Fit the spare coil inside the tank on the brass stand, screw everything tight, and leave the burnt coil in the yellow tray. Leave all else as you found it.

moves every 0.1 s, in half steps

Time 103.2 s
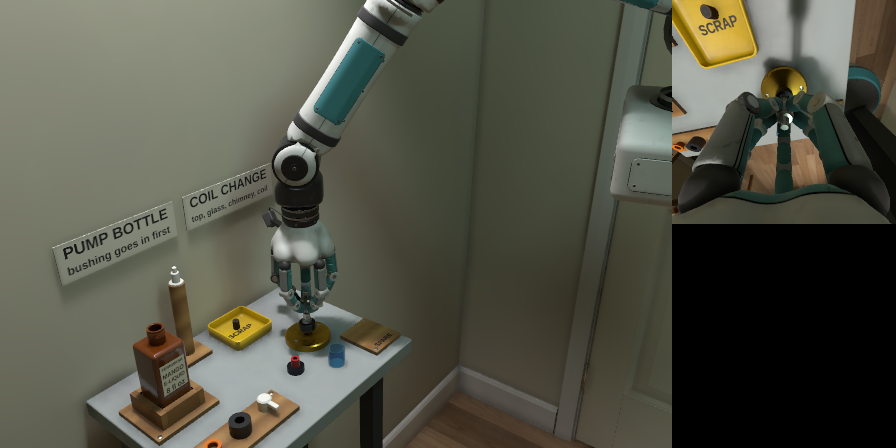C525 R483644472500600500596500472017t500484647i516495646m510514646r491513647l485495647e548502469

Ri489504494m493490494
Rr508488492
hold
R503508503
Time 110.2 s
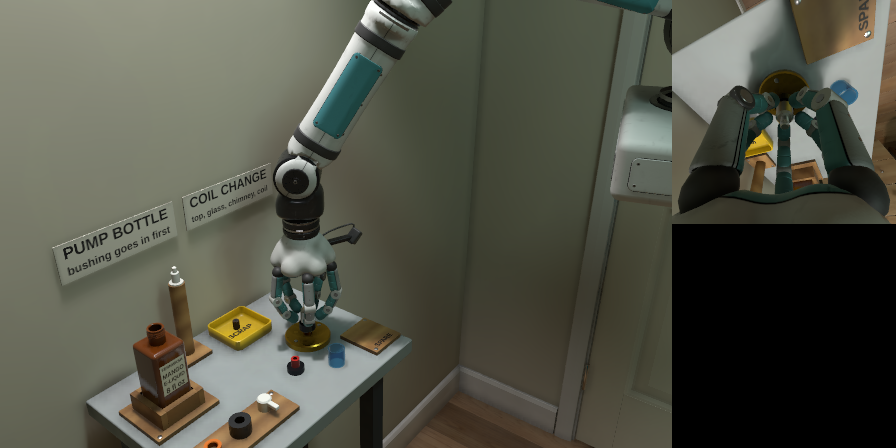C525 R483649472500600500466500406030t500477647i522493647m513518647r486519647l479493646e546506469

R503498501500396500500
R503498501500396500500
R503496501498396501500t500501500i498500500m499498500r501499500
R503496501498396501500t500504500i495501500m497496500r503496500l504502500
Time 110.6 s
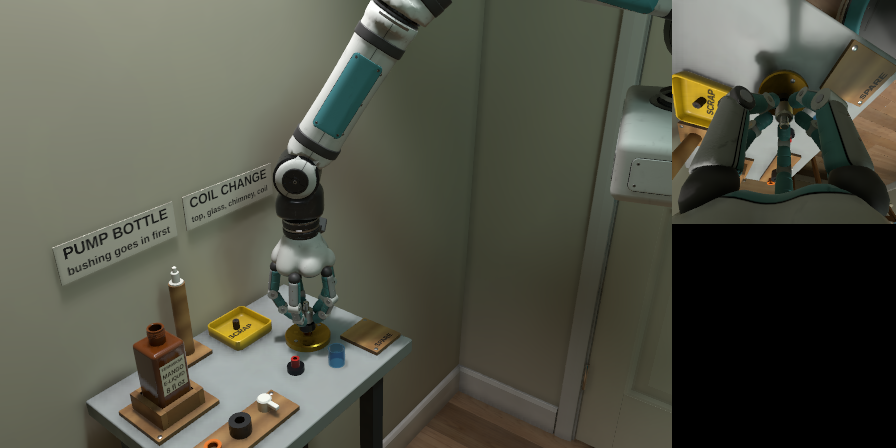C525 R483649472500600500543499410028t500478647i521493647m513518647r487518647l479493646e546506469

R503498501501398502500t500505500i494501500m497495500r503496500
R503498501501428502500t500505500i494502500m496495500r503495500l504502500
R503498501500470500500t500505500i494502499m496495499r503495500l505502500
R503498501t500503500i498501499m499499499r503495500
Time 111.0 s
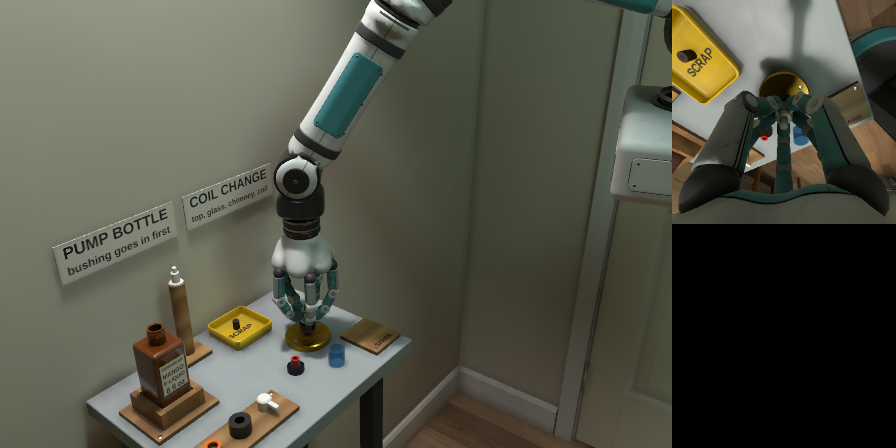C525 R483649472500600500577500436019t500483647i516495648m510514648r489514648l483495647e546506469

Rt500501499i497501498m498497498r502498498l501500499
R503498501500532500500t500506496i490503494m493490494r507492494l508502495
R503498501500574500500t500511494i484505491m490485491r510488491l513504492
R503498501500598500500r509487491
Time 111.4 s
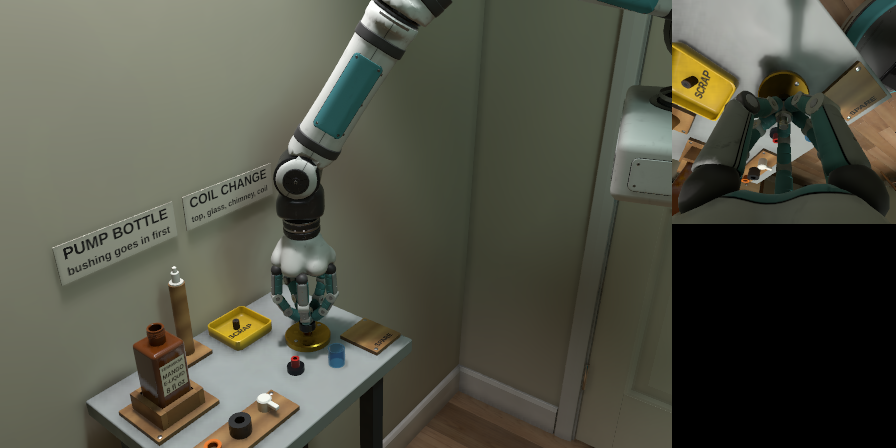C525 R483649472500600500549500413017t500484646i515495647m510513647r490513647l484495646e546506469

R503498501500604500500t500512494i483506490m489486490r510486490l515504491
R501498502500604500500t500513493i481507489m487484488r512484488l518504490
R501496502500604500500t500514492i481508488m486483487r512483488l519504489
R501496502500604500500
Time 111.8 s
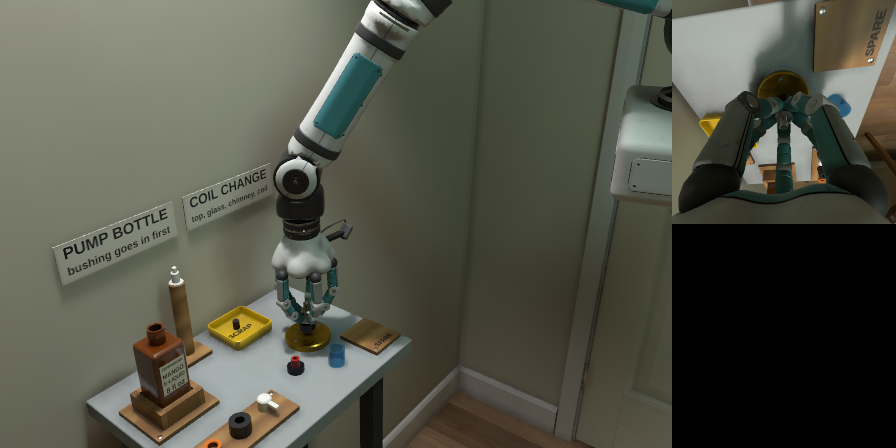C525 R483649472500600500472500404016t500484646i514495647m510512647r490513647l484496646e546506469

R501498502501604502500
R501496502501604502500m486484487
R501496502500604500500
R501498502500604500500
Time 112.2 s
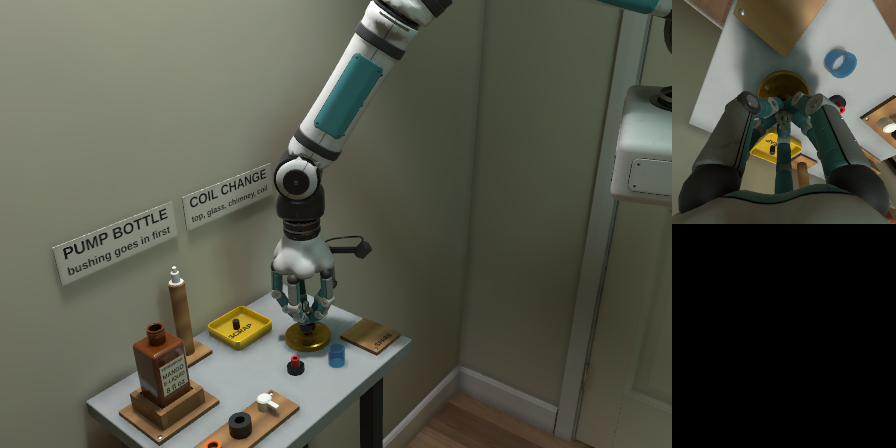C525 R483649472500600500412500453016t500484646i514495647m510512647r490513647l484495646e546506469

R501498502500604500500
R501496502500606500500
R501496502500606500500
R502498504500604500500
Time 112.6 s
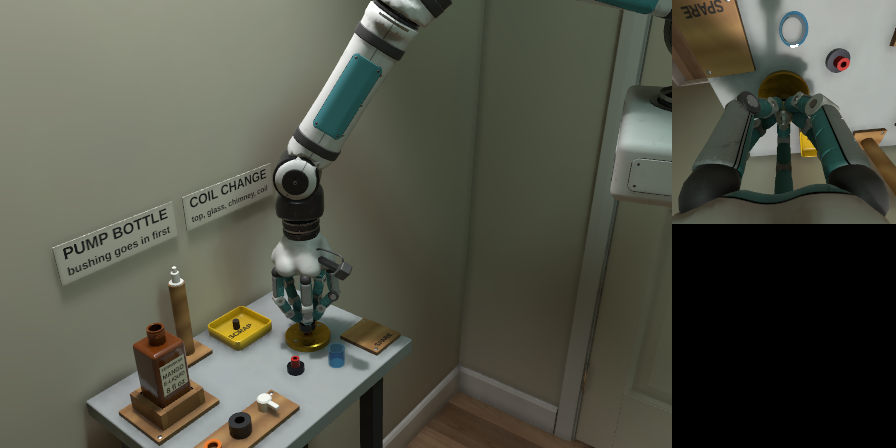C525 R483649472500600500405501530016t500484646i514495647m510512647r490513647l484495646e546506469

R503498503501604502500
R503496503501604502500m485485488l518504489
R503498503500604500500
R503498503500604500500
